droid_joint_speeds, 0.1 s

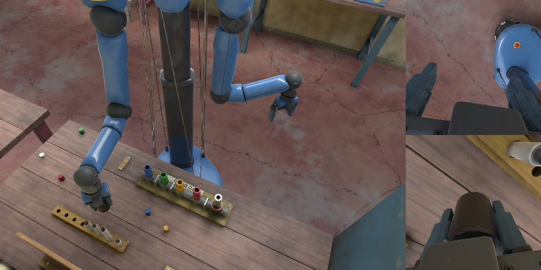R joints 14 11 87 0 -97 -33, 491 -317 68, 0 0 -100, 33 -94 0, 51. L joints 85 -9 122 0 -113 -70, 106 500 142, 0 0 -100, 26 -97 0, 94. Torso joints 835. Base. Camera 981 23 1135, -61 7 -79, 7 100 3

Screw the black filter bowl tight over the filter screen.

[-0.42, -0.05, 0.24, 0.01, -0.19, -0.08, 0.57, 0.00, -0.01, 0.01, 0.00, 0.00, 0.00, 0.00, 0.000, 0.000, 0.000, 0.00]
